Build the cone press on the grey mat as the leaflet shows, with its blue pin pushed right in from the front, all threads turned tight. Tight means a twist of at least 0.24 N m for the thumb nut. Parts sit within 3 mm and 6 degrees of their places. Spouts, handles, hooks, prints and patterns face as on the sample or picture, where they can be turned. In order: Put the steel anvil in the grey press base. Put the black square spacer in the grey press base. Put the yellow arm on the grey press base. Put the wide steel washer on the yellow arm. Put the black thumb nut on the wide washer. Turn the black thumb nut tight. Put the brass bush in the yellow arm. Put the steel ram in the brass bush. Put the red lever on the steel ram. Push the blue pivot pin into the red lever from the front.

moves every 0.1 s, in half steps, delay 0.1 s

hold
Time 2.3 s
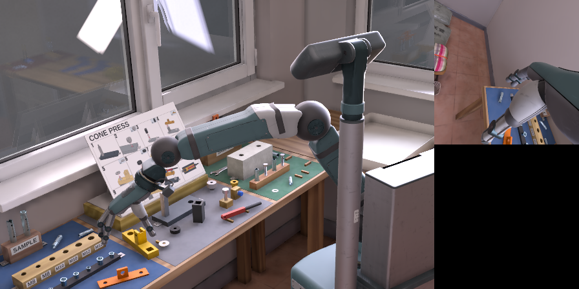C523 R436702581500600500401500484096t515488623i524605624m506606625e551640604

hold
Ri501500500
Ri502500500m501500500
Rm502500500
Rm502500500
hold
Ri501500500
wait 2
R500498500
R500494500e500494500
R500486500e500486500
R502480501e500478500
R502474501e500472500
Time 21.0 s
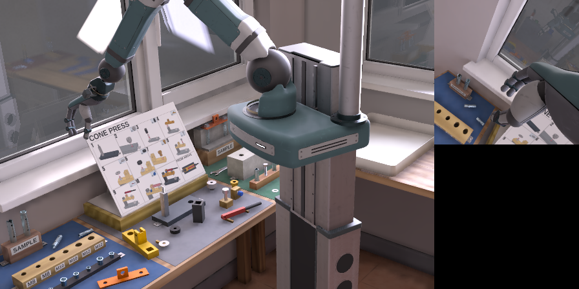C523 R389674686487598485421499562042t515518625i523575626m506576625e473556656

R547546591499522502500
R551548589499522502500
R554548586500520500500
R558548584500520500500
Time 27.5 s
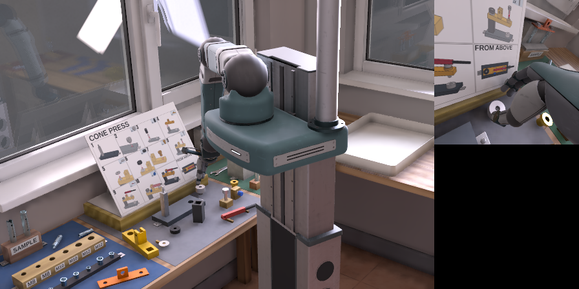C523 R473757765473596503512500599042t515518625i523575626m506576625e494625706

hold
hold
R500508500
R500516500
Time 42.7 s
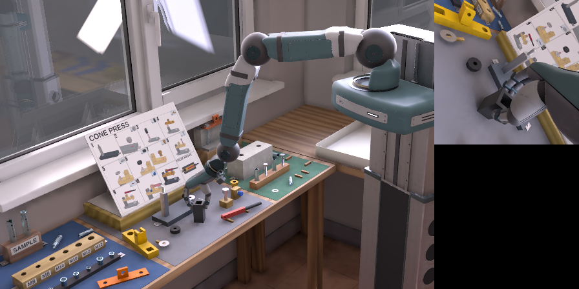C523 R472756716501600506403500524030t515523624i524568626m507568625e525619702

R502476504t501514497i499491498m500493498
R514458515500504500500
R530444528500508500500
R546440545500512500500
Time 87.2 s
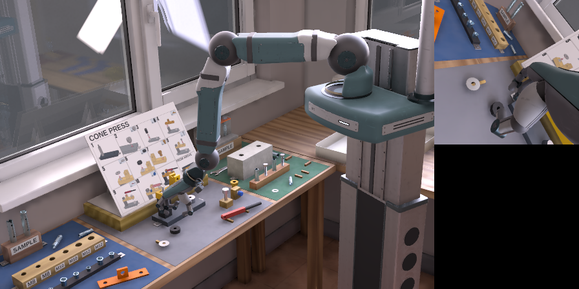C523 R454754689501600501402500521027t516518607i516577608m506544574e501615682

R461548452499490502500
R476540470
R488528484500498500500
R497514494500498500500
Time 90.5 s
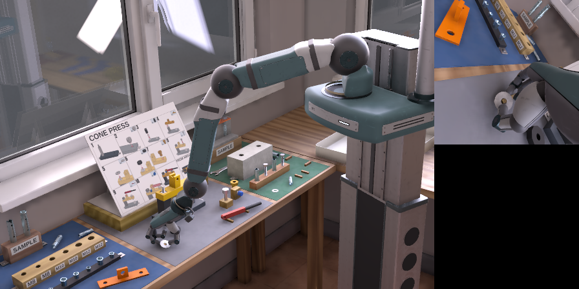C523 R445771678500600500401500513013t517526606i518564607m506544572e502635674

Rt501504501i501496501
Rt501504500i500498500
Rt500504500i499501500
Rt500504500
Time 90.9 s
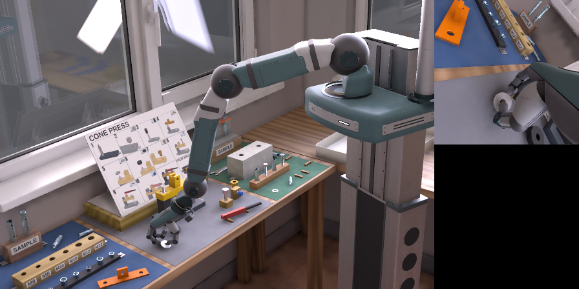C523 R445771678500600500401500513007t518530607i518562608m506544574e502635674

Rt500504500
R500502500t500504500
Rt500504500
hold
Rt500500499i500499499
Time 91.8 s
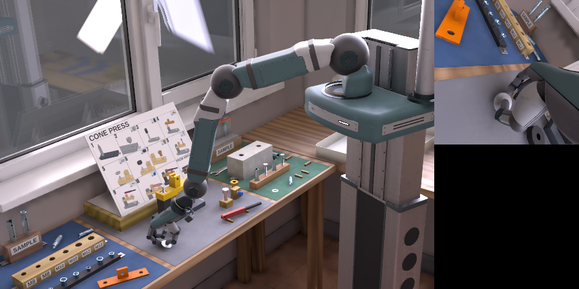C523 R445771678500600500401500513002t518535605i518560607m506544572e502635674

R500492500t500500501m500500497
R500482504500502500500m500500497
R499468513t500503501i500497501m500500504
R498452529500506500500t499504501i500496501
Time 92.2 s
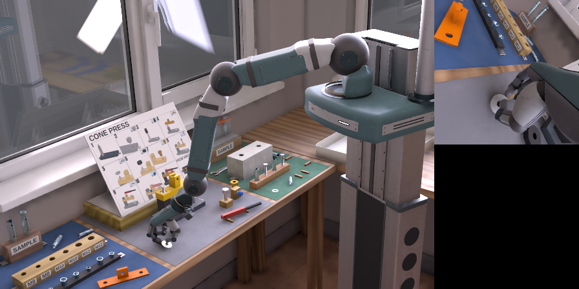C523 R445767679500600500401500514001t518535606i518559607m506543570e501631675

R497440549500510500500i500496501
R498432564498514499500t500502500i501495500
R498434568499514497500t500502500i500495500
R499462543i500496500
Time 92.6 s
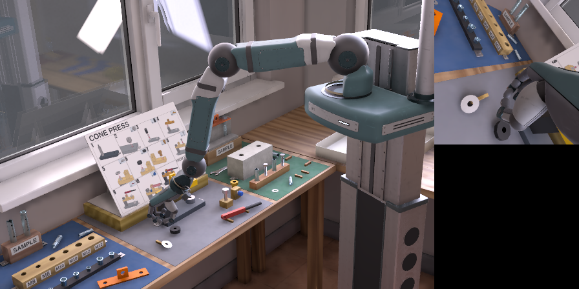C523 R444753691500600499403501523000t517538606i519553608m506544574e501617682

R498488515t500503500
R501500503t500504500
Rt500501499i500498498
R500500500t501501499i501496498m500500498
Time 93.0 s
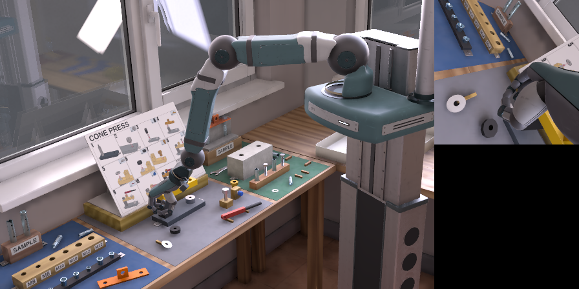C523 R444752693501600500403501523000t517540607i519552609m506544574e501616683

R500508496501500503500t501501498m500500497
R501522489501498505500m500500497
R505542480502496513500t500502499m500500497
R504560472505494519500
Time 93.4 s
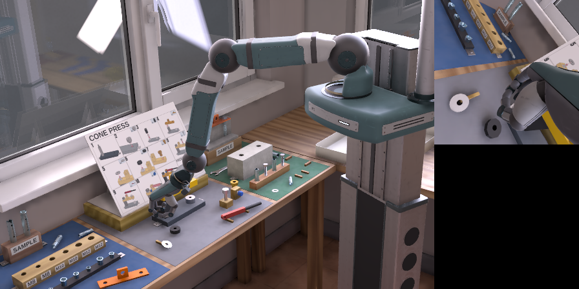C523 R444755692498600500403498522000t518539606i520551608m506544571e501618683

R506568469503494518500m500500498
R506562473502496513500
R504544477501496507500
R504524477501496503500t500502499i500499499
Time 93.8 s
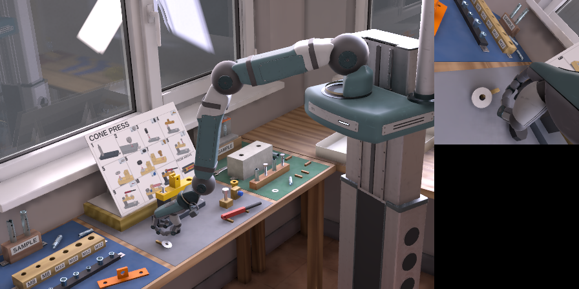C523 R445769686487599502403487519000t518539606i520551608m506544569e502634679

R507510476500496500500
R507504476500496500500
R506500478500496500500
R503500479500496500500
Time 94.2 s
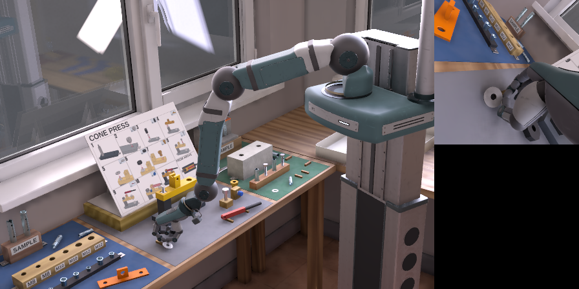C523 R446771681487599502402486516000t517540606i519551608m506544568e503637676

R502500480500496500500
R503500483500496500500
R501498489
Rt500501499
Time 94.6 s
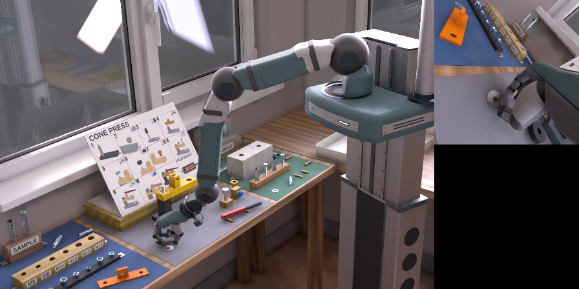C523 R447771677486599502402486513000t517540606i519551608m506544568e502637674

R501500498
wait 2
R501494498t500497501i500504500m500500501
R501488498499500497500t499488502i498515501m500500502
R501482494499498490500t498480501i497524500m500500505
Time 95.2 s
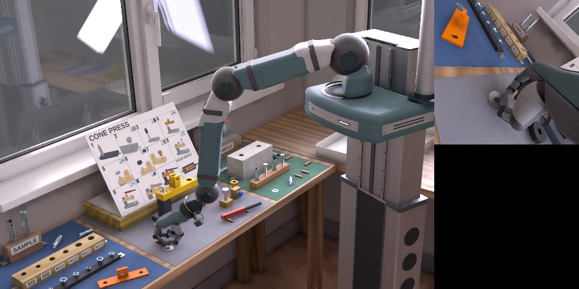C523 R447770677487599501402487513000t517538606i519553608m506544569e502635673

R503478486498496483500t499482500i498518500m500500505
R503480486498496483500t499490499i499512499
R504486489499498486500t500495499i499505499
R504492493t500498500i499502500
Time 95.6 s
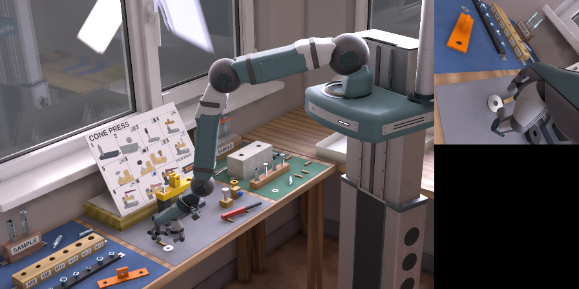C523 R448766674496600501401496511025t516519607i517574608m506544574e500629672

R501496498499500497500
hold
hold
R500508500
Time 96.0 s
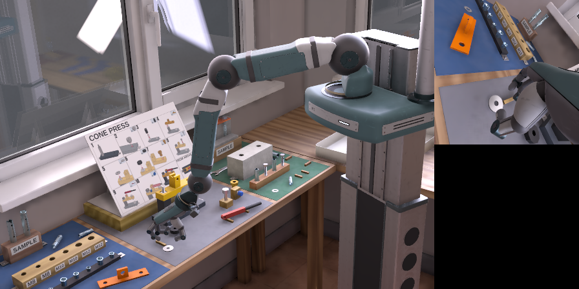C523 R449765674500600500401500510028t516517607i516577608m506544574e500628672

R500518500
R500526500
R498532499
R500528500
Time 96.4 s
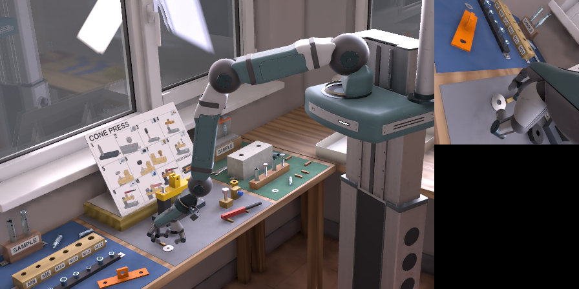C523 R449770674500600500401500510028t516517607i516577608m506544574e501633672

R500520500
hold
hold
Rt501506500i501495500
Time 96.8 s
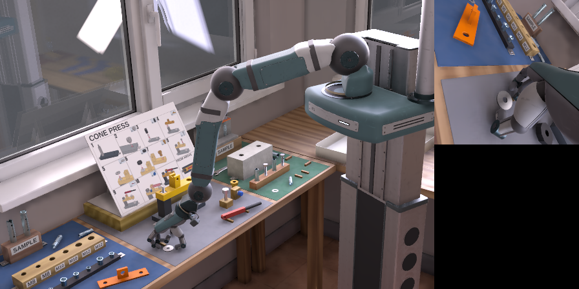C523 R448773674500600500401500510028t516517607i516576608m506544574e502636672

hold
Ri501495500
R502502501i500495500
Ri500495500
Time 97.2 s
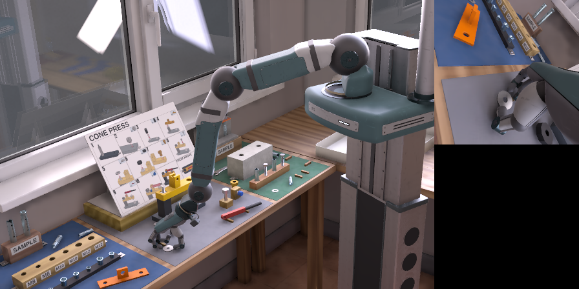C523 R448773674500600500401500510020t517523607i517571607m506544574e502636672

Ri500495501
Rt500503500i500495501
Rt500504500i500495500
Rt500500499i500499500
Rt500502499i500497499m500500499
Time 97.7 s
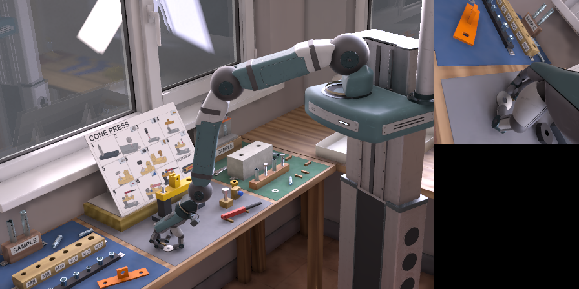C523 R448773674500600500401500510016t517524607i517566608m506544574e502636672

Rt500503498i501496498m500500497
R500496500
R499488502m500500497
R499472511500502500500m500500497
R498458524500506500500t500502499m500500497
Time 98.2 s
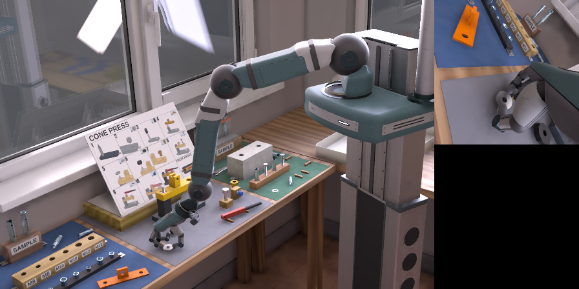C523 R448771674500600500401500511015t517525607i518567608m506544571e501634672

R495442545500510500500
R491432564500512500500m500500497
R491428576500514500500
R493428581501516498500
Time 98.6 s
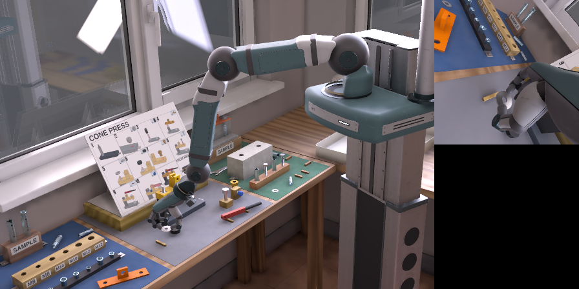C523 R447758685499600500402499518015t518525607i518567608m507544567e500623677

R491428585500516500500m500501498
R491430585500516500500
R491430585500516500500
R491434585501514498500
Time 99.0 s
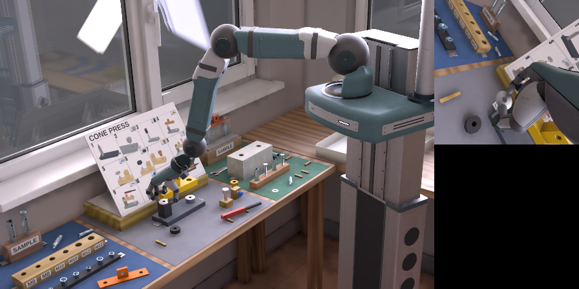C523 R445742702499600500405499530016t518525607i518567608m507545565e503609687

R492454583501514498500
R491478576500512500500
R495504550500508500500
R500520521
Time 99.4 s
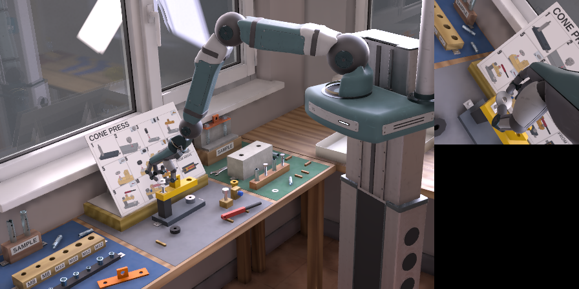C523 R443735719500600500408500540016t518525607i518567608m507545565e507603696

R501518505
hold
R500502500
hold
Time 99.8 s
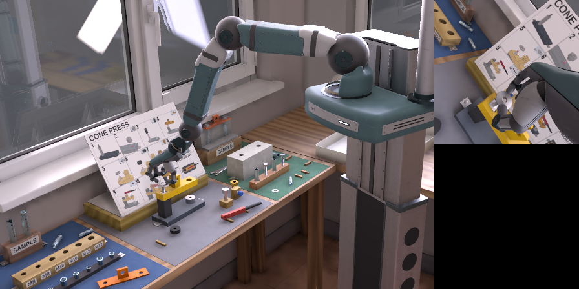C523 R443737720500600500408500540016t518525607i518567608m507545565e507606697

hold
hold
R502502501496506502500
R502504501494510503500
R502506501494512503500
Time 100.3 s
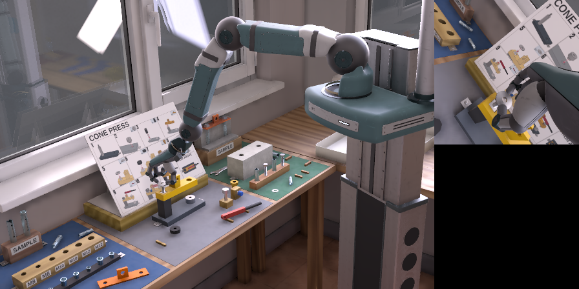C523 R443738720499600498409500542016t518525607i518567608m507545565e507606697

R502506501494512503500
R500506500495508501500
R500506500
R500510500
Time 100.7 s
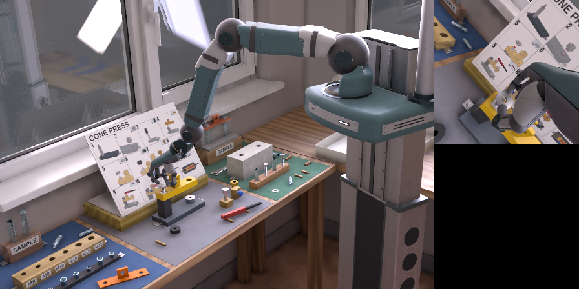C523 R443739720497600494412500548016t518525607i518567608m507545565e507607697

R500514500
R500516500
R500516500
R500516500
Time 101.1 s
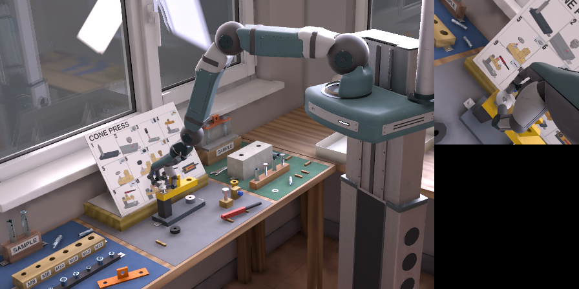C523 R443742720497600494412500548016t518525607i518567608m507545565e506611697

R500516500
hold
hold
hold
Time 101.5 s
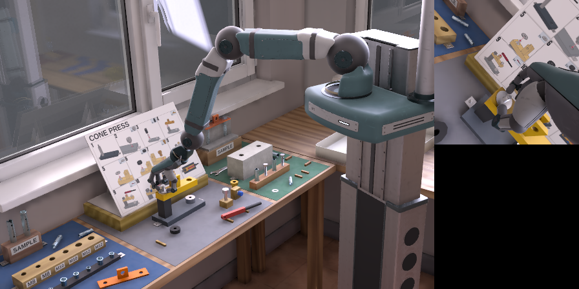C523 R443745720497600494412500548016t518525607i518567608m507545565e506613697

Ri500497499
Rt500501500i500499500
Rt500499500i500501500
Rt500496500i500503500
Rt499494500i499506499
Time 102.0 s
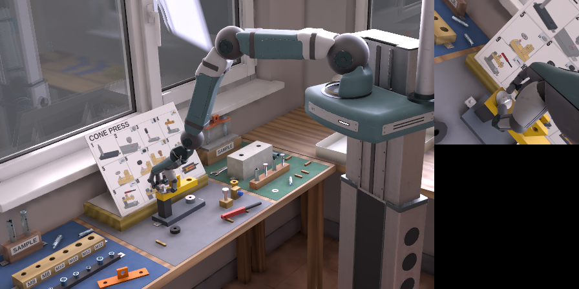C523 R443745720497600494412500548016t518525607i517567608m507545565e506613697

Rt498492500i499510499m500499504
Rt498495500m500499507
Rt499497500m500499507
Rm500500505
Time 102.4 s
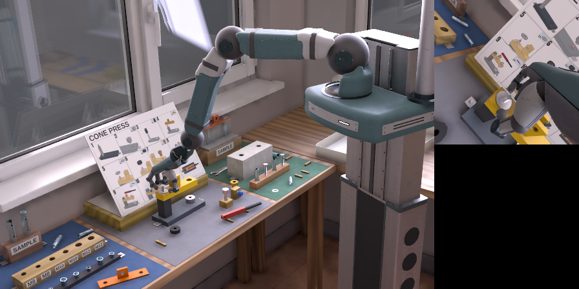C523 R443745720497600494412500548028t516517607i516576607m507544568e506613697

hold
R500498500m500500502
R500494500
R501486498
